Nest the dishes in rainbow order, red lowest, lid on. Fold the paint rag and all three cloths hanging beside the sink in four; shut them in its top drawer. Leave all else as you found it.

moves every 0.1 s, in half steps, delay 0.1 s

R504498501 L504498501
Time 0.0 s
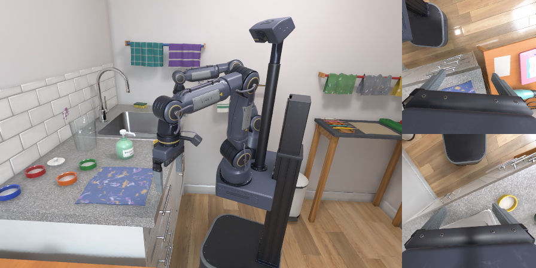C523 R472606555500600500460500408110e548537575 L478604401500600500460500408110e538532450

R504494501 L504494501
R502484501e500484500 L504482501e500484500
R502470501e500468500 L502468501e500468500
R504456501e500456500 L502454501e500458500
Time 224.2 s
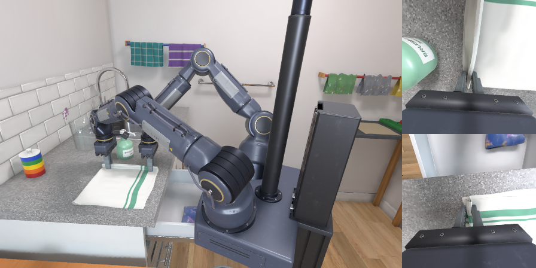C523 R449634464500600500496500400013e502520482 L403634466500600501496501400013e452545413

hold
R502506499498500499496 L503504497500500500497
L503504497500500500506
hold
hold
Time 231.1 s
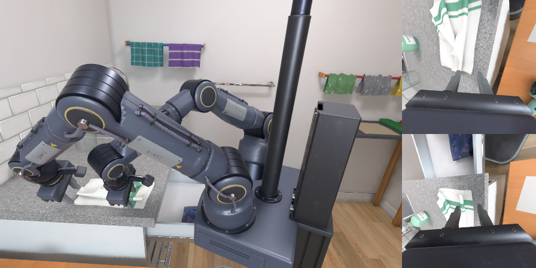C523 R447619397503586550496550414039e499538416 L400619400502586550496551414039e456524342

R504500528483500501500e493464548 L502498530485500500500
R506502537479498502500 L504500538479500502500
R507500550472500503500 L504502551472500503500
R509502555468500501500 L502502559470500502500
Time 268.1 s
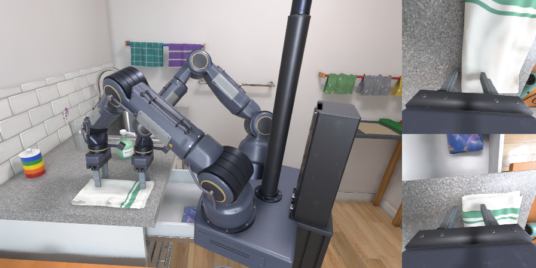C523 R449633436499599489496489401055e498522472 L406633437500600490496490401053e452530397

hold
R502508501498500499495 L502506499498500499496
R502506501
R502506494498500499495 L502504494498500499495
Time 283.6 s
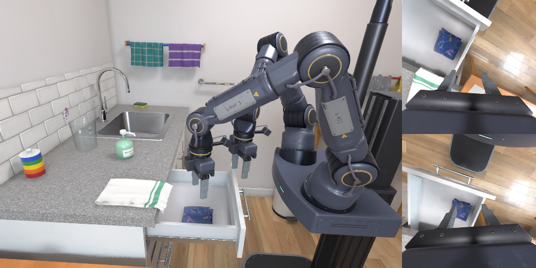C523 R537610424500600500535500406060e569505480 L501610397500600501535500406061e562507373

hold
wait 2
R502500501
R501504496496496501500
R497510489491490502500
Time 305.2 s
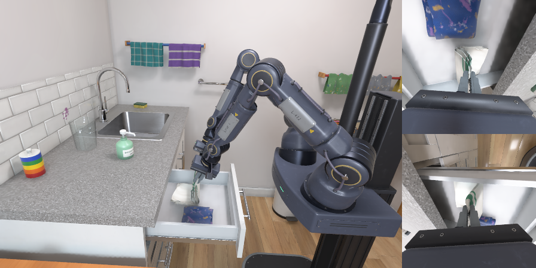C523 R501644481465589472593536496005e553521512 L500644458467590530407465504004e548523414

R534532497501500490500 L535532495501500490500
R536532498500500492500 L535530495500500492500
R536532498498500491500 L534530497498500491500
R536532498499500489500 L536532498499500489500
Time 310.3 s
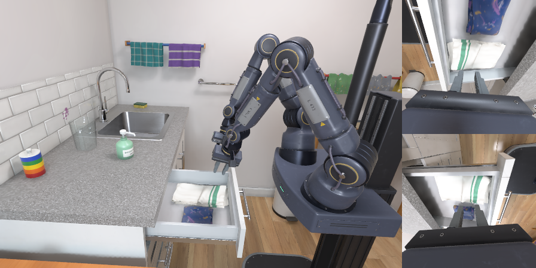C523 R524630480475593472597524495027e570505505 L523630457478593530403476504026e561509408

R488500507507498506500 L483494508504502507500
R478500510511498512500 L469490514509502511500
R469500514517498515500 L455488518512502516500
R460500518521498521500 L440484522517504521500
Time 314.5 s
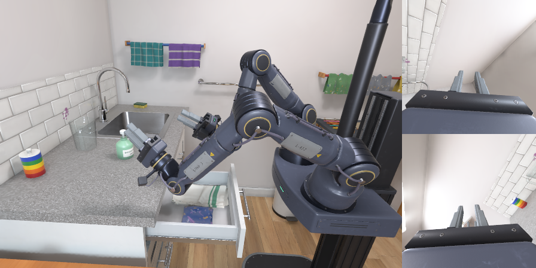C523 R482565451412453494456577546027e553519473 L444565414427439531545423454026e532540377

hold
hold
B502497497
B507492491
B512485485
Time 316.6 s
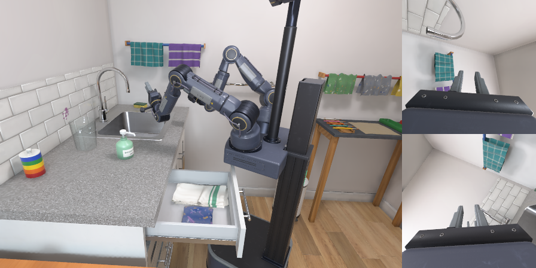C523 R473565609422453540486577562027e546519591 L422565597453439564515423437026e479540519

B536454451
B534456454
B531461459
B528466464
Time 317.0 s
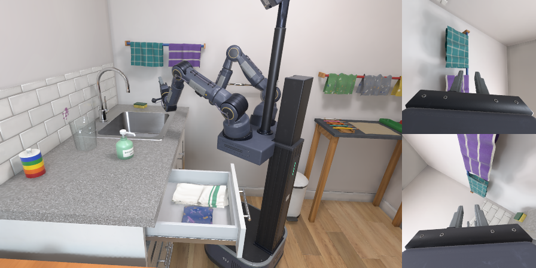C523 R486565651428453552495577564027e555519623 L434565647463439570505423436026e478539561

B523472469
B519477475
B514484482
B509489489
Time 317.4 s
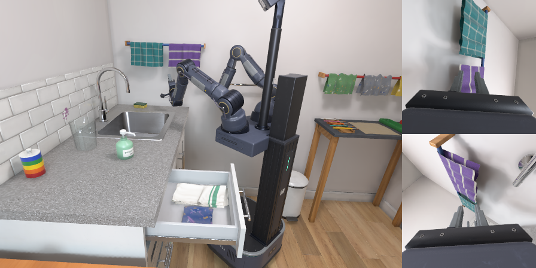C523 R497565677434453558501577564027e564519642 L445565678470439573499423436026e481540588

B504495495
hold
hold
hold
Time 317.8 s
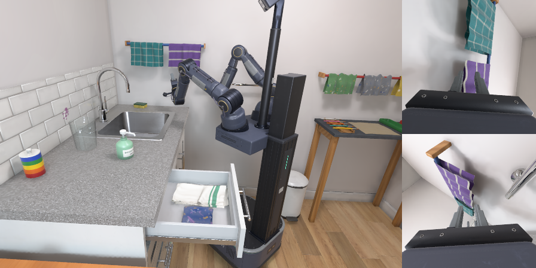C523 R500565682435453559503577564027e566519646 L448564684472439574498423436026e482539594

hold
hold
hold
R505494505502500501500 L505494505502500501500
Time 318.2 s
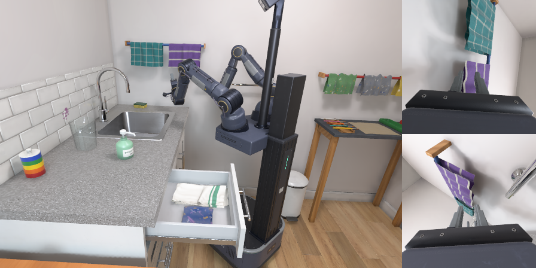C523 R500565682435453560503577564027e566519646 L448565684472439574498423436026e482540594

R508488515506500500500 L508488515506500500500
R513480527513500499500 L511480526513500499500
R515474535516500501500 L514474533515500500500
R516472538516498501500 L516474538515500500500
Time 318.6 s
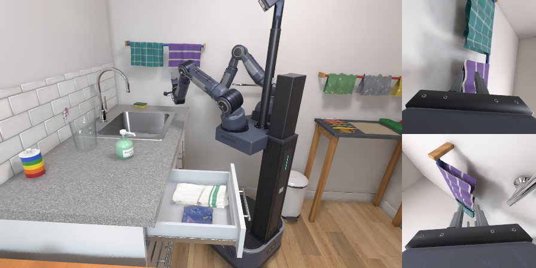C523 R501562686435449556503573569027e567518647 L449562688472434570498428431026e483542597

R516474538516498501500 L518472538517498499500
R513478529513500499500 L515480529513498499500
R509484519508500500500 L510486517508500500500
R506490508 L505490505504500499500
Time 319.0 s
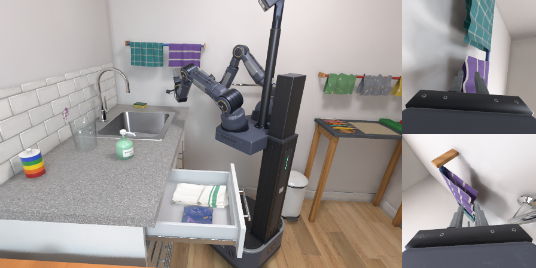C523 R504557694434444551502565576027e569518649 L451557696471428563498435424026e485547602

R504496501502500501500
L502498499
hold
R500498500
R497494503 L499496502
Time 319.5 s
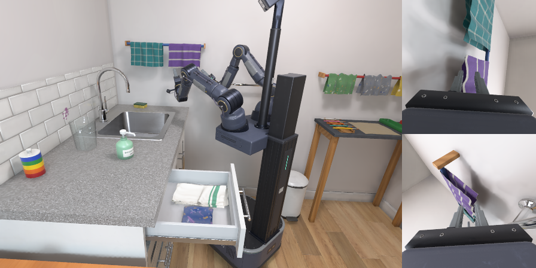C523 R504556694434443550502564577027e569518650 L452557696471427562497436423026e486547603

R491490508 L495492505
R484484512 L491488510
R479480517 L488484513
R479478517 L490484512
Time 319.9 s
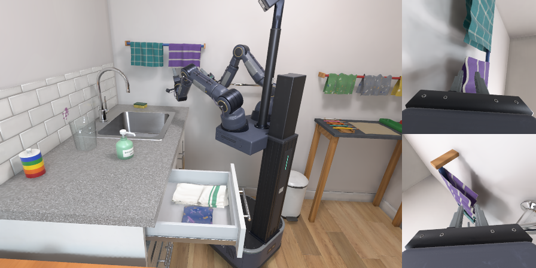C523 R502555696435443550502564577027e569517650 L450556698471427562498436423026e486548604

R479480515 L493484510
R482484512 L495486509
R487484511 L497486510
R488484511 L499486510
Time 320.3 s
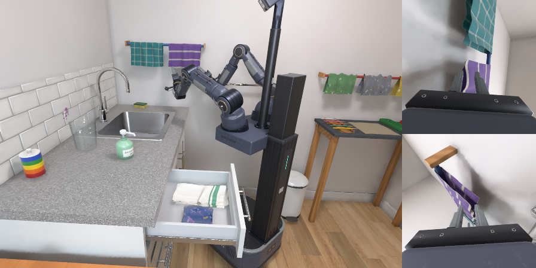C523 R497551700435443550502564577027e570517650 L448553701471427562498436423026e486548604

R489486509 L500486508
R487486509 L498486508
R487486509 L496484507
R487486509 L497486510
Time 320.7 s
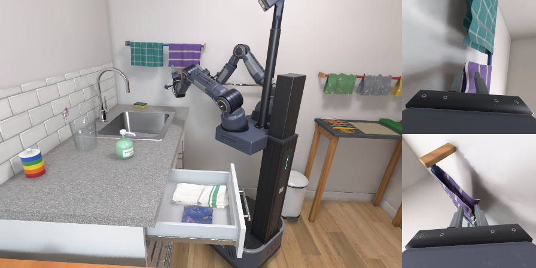C523 R494548702435443550502564577027e570517649 L447550703471427562498436423026e487549605

R489488509500500500497 L497486510
R489488509500500500509 L498488508
R491490508 L499490504
R497492503
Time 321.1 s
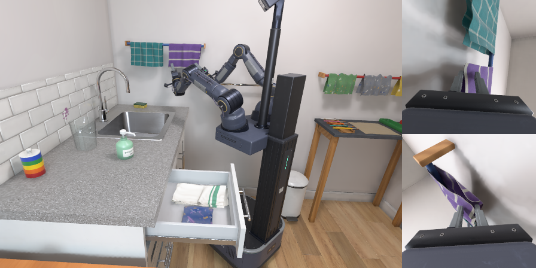C523 R491546705435443550502564577027e570517649 L446548705471427562497436423026e487549606

L502496499500500500497
L502496499500500500509
hold
L501498498
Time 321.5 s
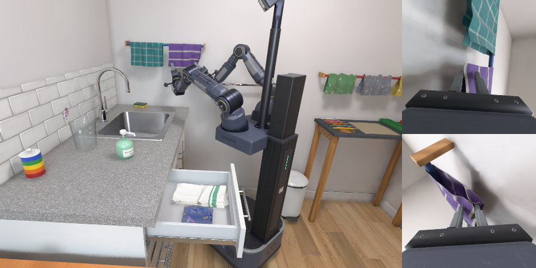C523 R490545705434443550502564577026e570517649 L446547706471427562497436423026e488549606

hold
hold
hold
hold
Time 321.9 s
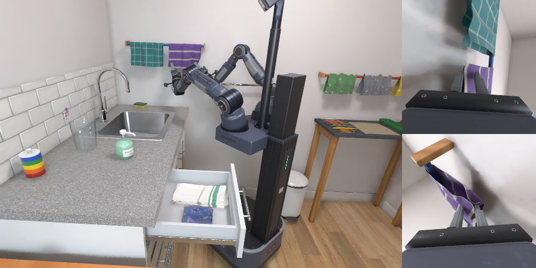C523 R490545705434443550502564577026e570517649 L446547706471427562497436423025e488549606

hold
hold
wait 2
R504500499500500500496 L502500499500500500496
R511500499 L504500501
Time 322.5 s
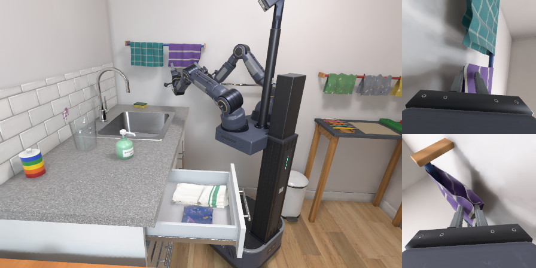C523 R490545705434443550502564577026e570517649 L446547706471427562497436423025e488549606

R513500499500500500495 L503500503500500500495
R512500501 L503500503
R508500502 L502500501500500500495
R504500501500500500495 L502500501
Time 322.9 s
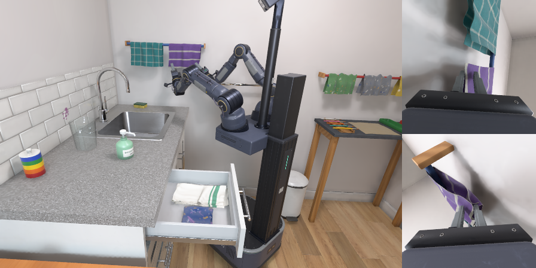C523 R492545706434443550502564576022e571516650 L446547706471427562497436424020e488550607

L502500499499500502495
R502498499500500500495 L502500499
L502498499500500500497
R502498499502500501497 L502498499
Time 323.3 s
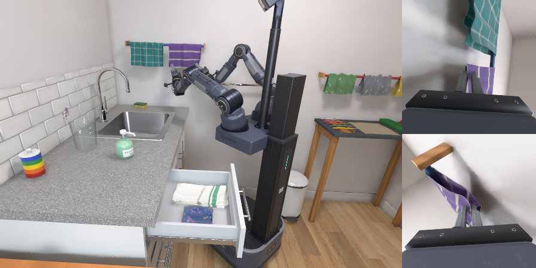C523 R492546706434443550502564576011e571516650 L446548707471427562498435424010e488550607

L502498499502500501497
R502500499500500500497
L502500499500500500500
hold
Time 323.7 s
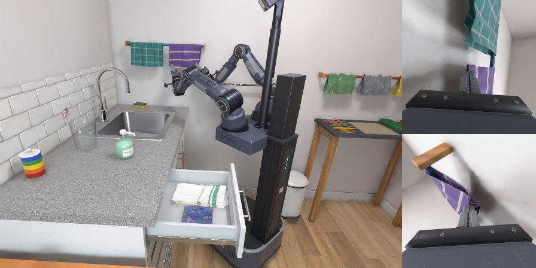C523 R492546706434443549502564577002e571517650 L446548707471427562498436423002e488551607

hold
L501498498500500500505
R502498499500500500505
hold
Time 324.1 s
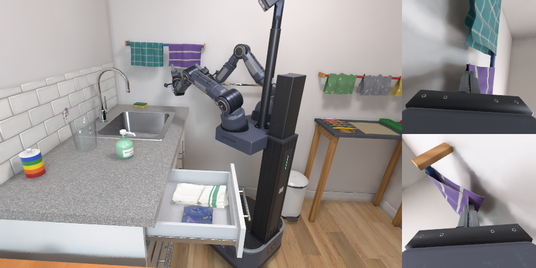C523 R492546706434443550502564577002e571517650 L446548707471427562498436423002e488551607

hold
hold
hold
hold
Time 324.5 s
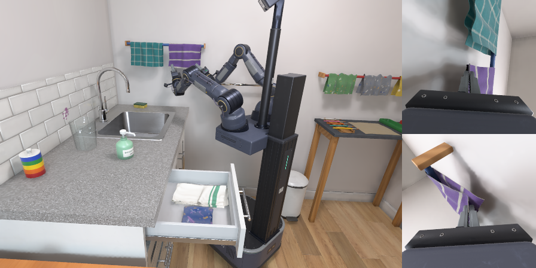C523 R492546706434443550502564577002e571516650 L446548707471427562498436423002e488551607

hold
hold
hold
hold
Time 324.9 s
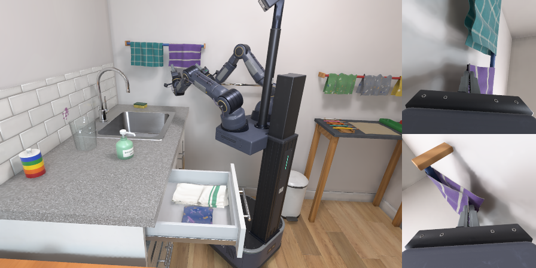C523 R492546706434443550502564577002e571516650 L446548707471427562498436423002e488551607

hold
hold
R503498490498500501500 L503496490498500499500
R502496480496500501500 L504494478494500500500
R502492463491500502500 L504492464489500501500
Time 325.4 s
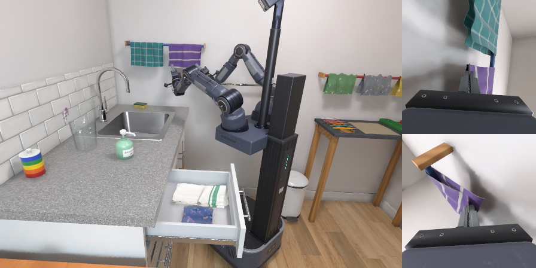C523 R492546706434444550502565576002e571516650 L446548706471428562497435424002e488550607

R505492454487500501500 L503490453487500502500
R504492441484500499500 L504486441483500501500
R504488435479500500500 L504482435479500500500
R504480435477500502500 L506474435477500502500
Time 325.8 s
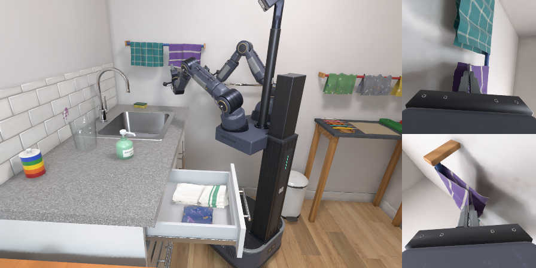C523 R493544695434449556502573569002e574512645 L446546695471436571498427432002e486537598

R507474440477500502500e540466476 L505468439477500502500
R506468441475500501500 L505462445475500501500
R508462444473500501500 L507460448473500501500
R507456446473500501500 L508454448472500503500
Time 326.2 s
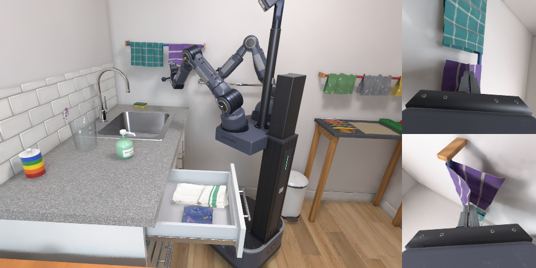C523 R494539682435460564501584554002e582504639 L447539683471449581499415447002e489520583

R508452450473500501500 L508452450472500503500
R508450459473500501500 L507446460473502501500
R510442465473500501500 L507440469473502501500
R510438472473500501500 L509436476475500501500
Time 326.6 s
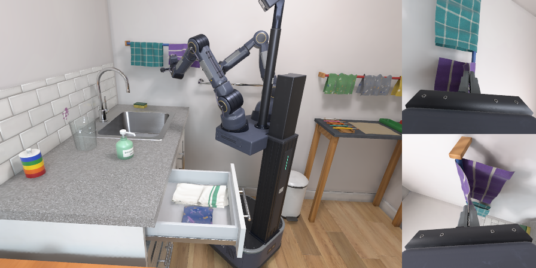C523 R495529672435473571501593536002e594498634 L448529673472466590499407464002e498507566

R510434474472500503500 L509434476475500501500
R509436476475500501500 L509436476475500501500
R509438476477500502500 L509436476475500501500
R508444477479498502500 L508442477477500500500
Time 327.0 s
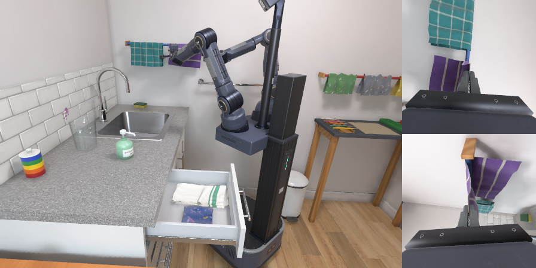C523 R496517667435486575501598519002e606494631 L449517669472481594500402480002e506500552

R508452479481498501500 L508448479481500501500
R506466485485500500500 L506466485485500500500
R505476491489500501500 L503476490491500502500
L504488495496500501500
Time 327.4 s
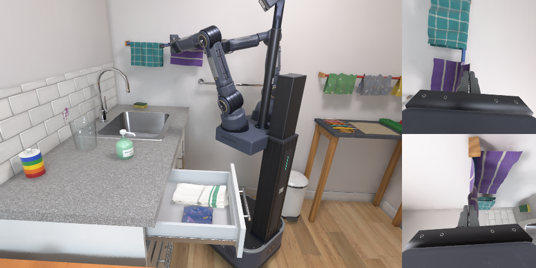C523 R497506663435497576500600504002e611493631 L450506664472496596500400495002e511498544

hold
R504498499 L504498499
hold
hold
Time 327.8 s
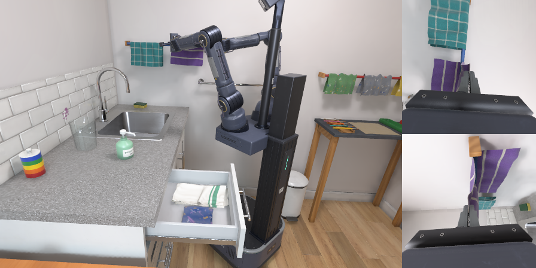C523 R497505663435497576500600503002e612493631 L450505664472497596500400496002e511498544

hold
hold
hold
R504498499500502500500
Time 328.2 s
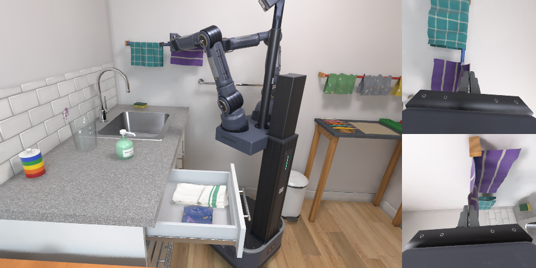C523 R497505663435497576500600503002e612493631 L450505664472497596500400496002e511498544

hold
L504498499
hold
hold
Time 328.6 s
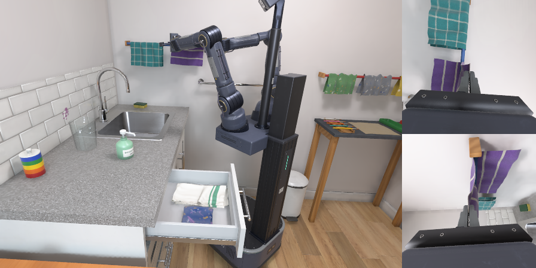C523 R498505663435497576500600503002e612493630 L450505664472497596500400496002e511498544

hold
hold
B498502500
B495506501
R503498497 L503498497 B491510502
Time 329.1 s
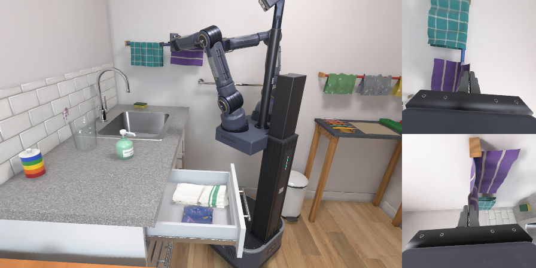C523 R498505663435497576500600503002e612493630 L451505664472497596500400497002e511498543

B488514503
B484518504
B481522505
B478526506
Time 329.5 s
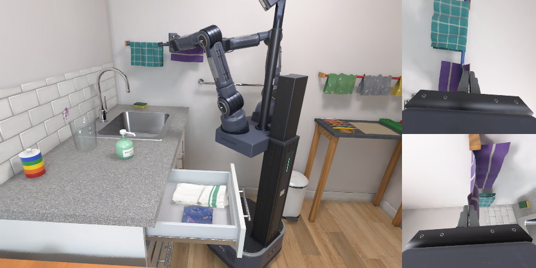C523 R496505654435497576500600503002e610493623 L449505655471497596500400496002e511498535

B475529507
B471532507
B468536508
B466539508
